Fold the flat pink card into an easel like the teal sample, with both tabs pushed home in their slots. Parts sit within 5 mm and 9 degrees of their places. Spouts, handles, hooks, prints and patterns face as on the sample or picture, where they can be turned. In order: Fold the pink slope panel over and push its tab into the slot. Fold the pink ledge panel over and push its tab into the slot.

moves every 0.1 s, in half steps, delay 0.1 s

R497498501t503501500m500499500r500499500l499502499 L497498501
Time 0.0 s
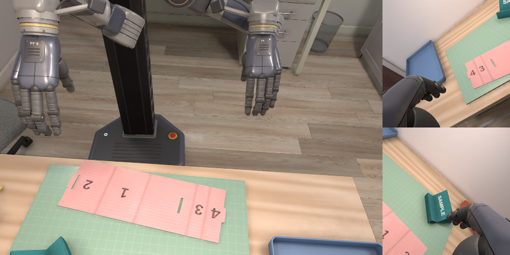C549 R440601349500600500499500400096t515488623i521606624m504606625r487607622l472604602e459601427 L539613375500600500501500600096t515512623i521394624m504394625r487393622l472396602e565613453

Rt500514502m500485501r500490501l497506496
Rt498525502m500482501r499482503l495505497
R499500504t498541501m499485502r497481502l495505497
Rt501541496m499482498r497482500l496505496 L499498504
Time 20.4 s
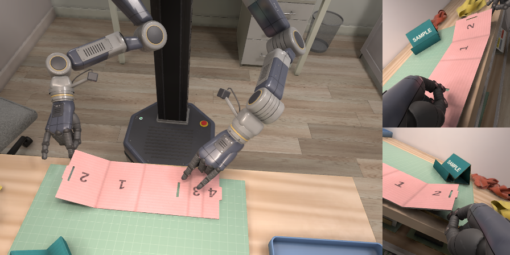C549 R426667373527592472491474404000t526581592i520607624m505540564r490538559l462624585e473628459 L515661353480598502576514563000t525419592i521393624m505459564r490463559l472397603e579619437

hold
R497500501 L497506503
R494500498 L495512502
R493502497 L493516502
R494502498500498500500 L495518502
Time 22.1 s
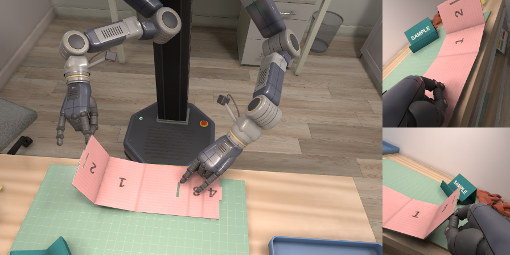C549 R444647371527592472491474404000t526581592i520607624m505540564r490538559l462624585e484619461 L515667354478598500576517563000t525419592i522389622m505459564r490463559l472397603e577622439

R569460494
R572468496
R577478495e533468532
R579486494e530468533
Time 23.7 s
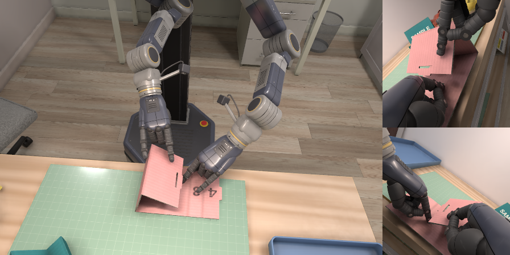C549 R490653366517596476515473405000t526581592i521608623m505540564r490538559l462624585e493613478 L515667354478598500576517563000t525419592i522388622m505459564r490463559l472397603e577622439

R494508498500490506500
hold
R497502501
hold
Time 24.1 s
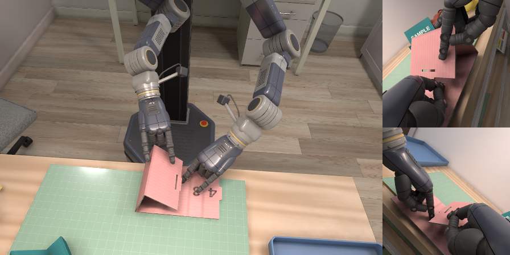C549 R490654365514596476522474406000t526581592i521608623m505540564r490538559l462624585e491617476 L515667354478598500576517563000t525419592i522388622m505459564r490463559l472397603e577622439

hold
R500506500
R503514499
R504522500
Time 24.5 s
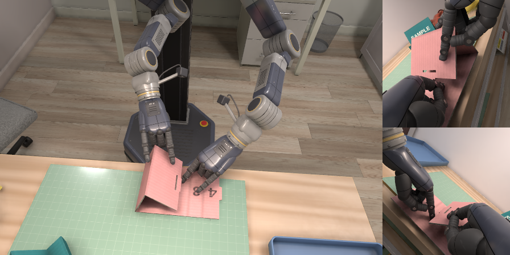C549 R490655365514596476522473406000t526581592i521608623m505540564r490538559l462624585e491617477 L515667354478598500576517563000t525419592i522388622m505459564r490463559l472397603e577622439

R504526500
R504522500
R504518501
R502514501
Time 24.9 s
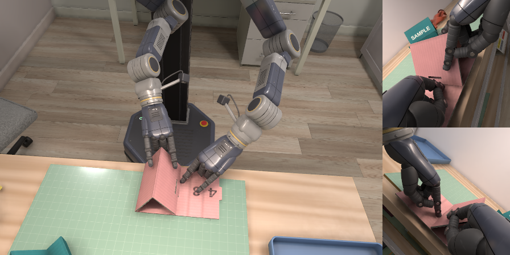C549 R491660365514596476522474406000t526581592i521608623m505540564r490538559l462624585e489618477 L515667354478598500576517563000t525419592i522388622m505459564r490463559l472397603e577622439

R502512501
R500508500
R498508499
R496508500l499499501
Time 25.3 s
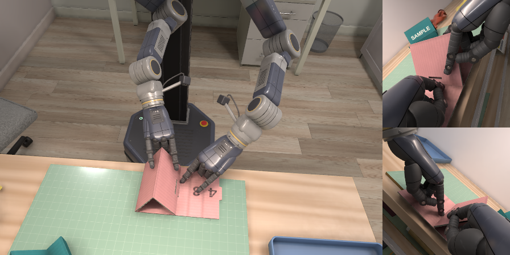C549 R492662365514596476522473406000t526581592i522609623m505540564r490538559l462624584e489619477 L515667354478598500576517563000t525419592i522388622m505459564r490463559l472397603e577622439

R491508501l499498502
Rl499497503
R489506500l500498502
Rl501500500
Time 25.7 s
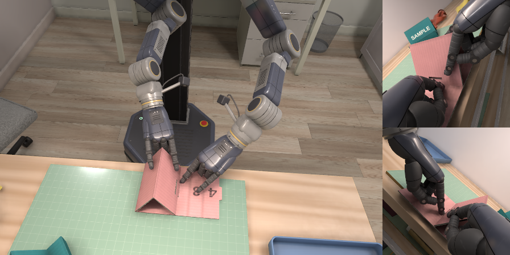C549 R492663365515596476522473406000t526581592i523610623m505540564r490538559l460622586e488620478 L515667354478598500576517563000t525419592i522388622m505459564r490463559l472397603e577622439

Rl501502499
hold
hold
R494500500
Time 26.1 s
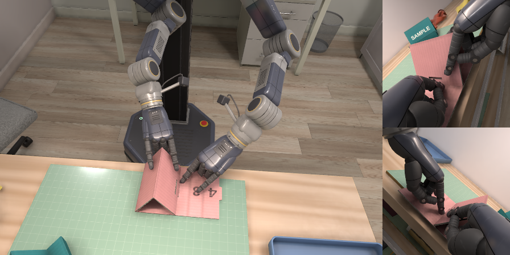C549 R491663365515596476522473406000t526581592i524610622m505540564r490538559l461624585e488621477 L515667354478598500576517563000t525419592i522388622m505459564r490463559l472397603e577622439

R496498500l500501499
R497492501
R499486502
R502482501e516480498
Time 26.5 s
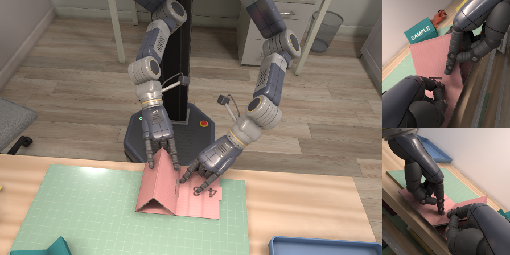C549 R492662365514596476522474406000t526581592i523609623m505540564r490538559l461624584e488620477 L515667354478598500576517563000t525419592i522388622m505459564r490463559l472397603e577622439

R504476501 L497508501
R506468502502502501500 L492498499
R508462501503502503500 L491490496503502497500
R510466502502502505500 L502482494502502501500
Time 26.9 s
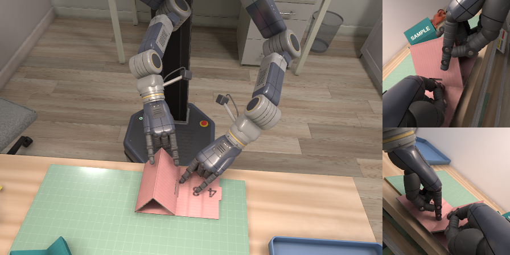C549 R493656366513596477521475406000t526581592i521607624m505540564r490538559l461624584e491616477 L514666353479598501576516563000t525419592i521391623m505459564r490463559l472397603e577622438

R513474501504500506500 L519478495500502504500e510486495
R521482495506500507500 L546476496498502506500e518488505
R530490490505502508500 L567478498498504506500e520492510
R530496488505502508500 L573486500499504508500e515494510
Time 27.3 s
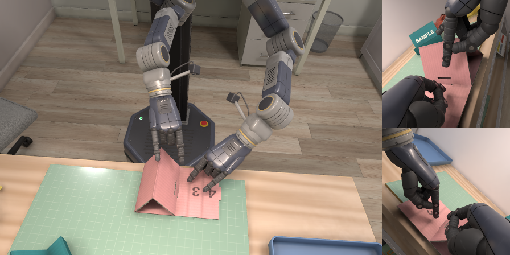C549 R496651364508598481522480405000t526581592i521607624m505540564r490538559l461624584e495610475 L521662352475597501577519561000t525419592i521393624m505459564r490463559l472397603e579620438

R528500487505502508500 L565494504499504508500
R524512488505502508500 L555506513500504506500
R521524489505500508500 L549514523498502506500
R517532489504500506500 L546516531498502506500
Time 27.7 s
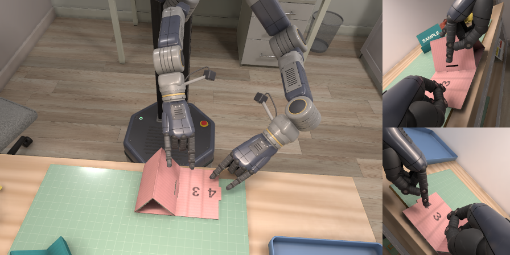C549 R502652362502599485522485404000t526581592i521607624m505540564r490538559l461624584e498604472 L533662352470595501577523559000t525419592i521393624m505459564r490463559l472397603e582619441

R516534491504500506500 L538516534498502506500
R511530494 L524514526500502504500
R508520497501502503500 L513508516
R503510499 L505502508
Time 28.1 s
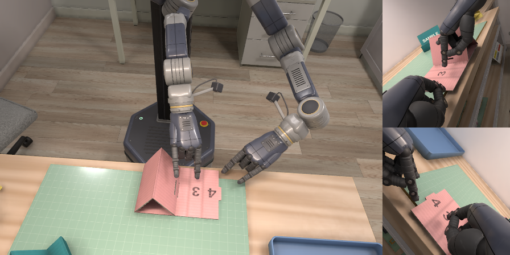C549 R506660359497599488522489403000t526581592i521607624m505540564r490538559l461624584e497605468 L542666359466594500577528558000t525419592i521393624m505459564r490463559l472397603e582623447

L500500504
hold
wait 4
R497498503
hold
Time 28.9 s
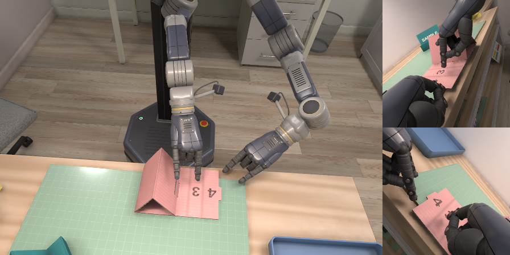C549 R506661359497599488521489403000t526581592i521607624m505540564r490538559l461624584e496605467 L543666359466594501577527558000t525419592i521393624m505459564r490463559l472397603e583623448

hold
hold
R497506501 L499504502
R497512501 L497508501
R497514501e500500496 L497514503
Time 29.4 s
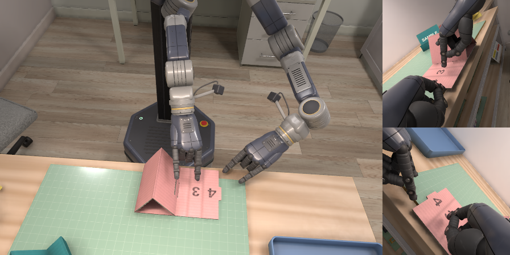C549 R506661359497599488522489403000t526581592i521607624m505540564r490538559l461624584e496606467 L543666359466594501577527558000t525419592i521393624m505459564r490463559l472397603e582623448

R497516503 L497516503
R496518505 L497514501
R497520507 L496508500
R498518510 L489504502e501496496
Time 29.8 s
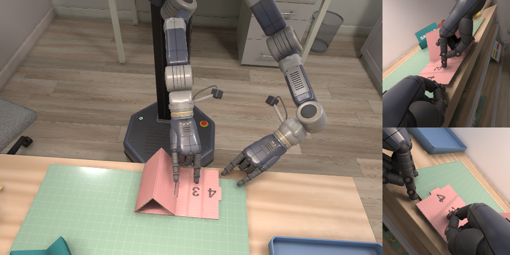C549 R506665359497599488521489403000t526581592i521607624m505540564r490538559l461624584e496607467 L543670359466594501577527558000t525419592i521393624m505459564r490463559l472397603e581624447

R496520511 L483500500
R497518507 L484498498
L484498498
L486500497
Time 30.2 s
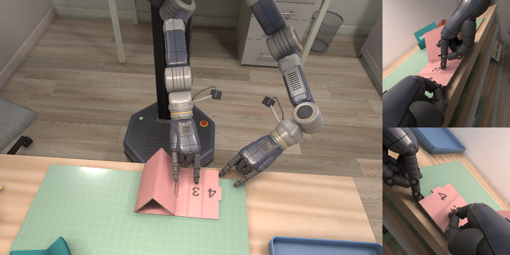C549 R506667360498599486521487403000t526581592i520611622m505540564r490538559l461624584e495608469 L540670359466594501577527558000t525419593i520395624m505459564r490463559l472397603e581624447

hold
L494494500
R498514506 L496486500
L493478502
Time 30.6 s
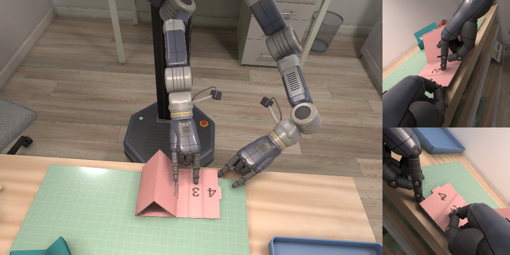C549 R506667360498599485521486403000t526582592i519612622m505540564r490538559l461624584e495608469 L539670358466594501577527558000t525420593i520396625m505459564r490463559l472397603e581624447

L491472501
L487470501
L480470503
L475472503
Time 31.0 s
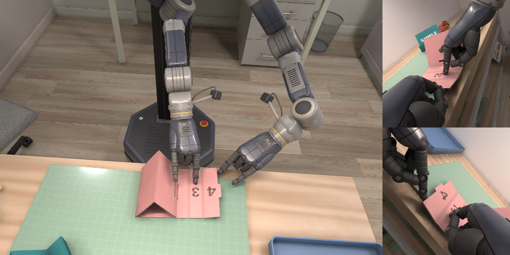C549 R506667360498599485521486403000t526582592i519612622m505540564r490538559l461624584e495609469 L538666358466594501577527558000t525420593i519398625m505459564r490463559l472397603e582623447

L471476504
L469480503
L466486504
R503514508508496501500 L466492504
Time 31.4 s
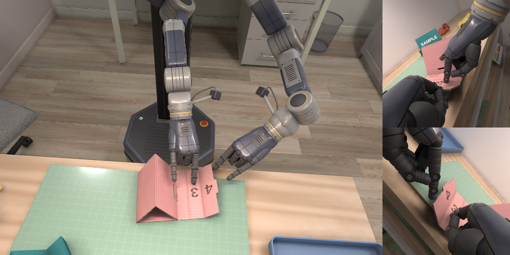C549 R505667360497599485520486403000t526582592i516612621m505540564r490538559l461624584e495609469 L534661359467594501577527558000t525420594i519400626m505459564r490463559l472397603e582623447

L471498504e500500496
L480500503
L486500503
hold
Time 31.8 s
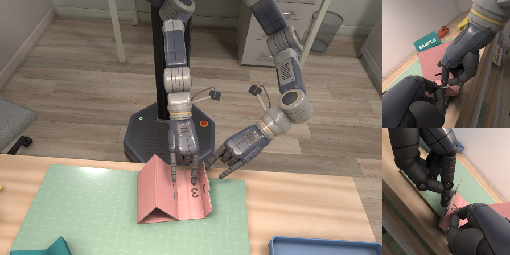C549 R505667360498599485520486403000t526582592i517612621m505540564r490538559l461624584e495609469 L529660359466594501577527558000t525420593i519398625m505459564r490463559l472397603e582623447

hold
hold
R498512506508486501500 L500502504500498500500
R492512503507476503500 L508506507500496500500
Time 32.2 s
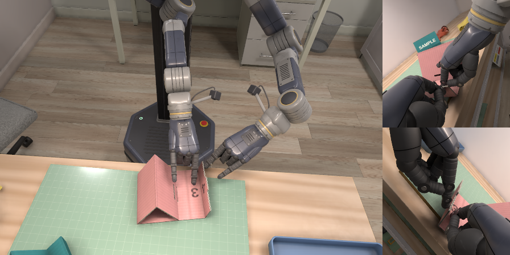C549 R505667360498599485520486403000t526582592i516612621m505540564r490538559l461624584e495609469 L528660359466594501577527558000t525420593i519398625m505459564r490463559l472397603e582624447

R490514503507472503500 L516510508498490499500
R492512499506474500500 L519512512498486499500
R500508496506482500500 L519516512500484500500
R504500489 L517516511500484500500
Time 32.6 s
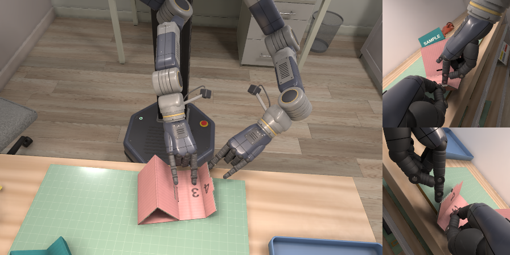C549 R503667359500599485536486408000t526582592i517612621m505540564r490538559l461624584e492611466 L532662361466594497572528563000t525420593i520395624m505459564r490463559l472397603e581626452

R508490484e504476467 L513512509500486500500
R507478481 L506508507502488501500
R498462489504496500500 L500502506502492501500
R486446497501496498500 L498498506504492501500
